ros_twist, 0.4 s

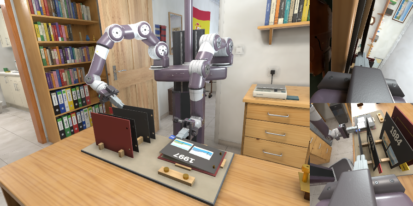R 387 -342 151, 33 75 -57, 91 -42 -3, 1. L 493 -53 35, 91 -41 0, 4 9 100, 1. Base. Camera 1210 -30 415, -94 -16 -29, -15 99 -6

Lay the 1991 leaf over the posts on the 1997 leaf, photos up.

right_twist: {linear: {x: 0.000, y: 0.000, z: 0.000}, angular: {x: 0.00, y: 0.00, z: 0.00}}
right_gripper: {position: 0.000}
left_twist: {linear: {x: -0.001, y: -0.001, z: -0.003}, angular: {x: 0.00, y: 0.00, z: 0.00}}
left_gripper: {position: 0.013}
cmd_vel: {linear: {x: 0.000, y: 0.000}, angular: {z: 0.000}}
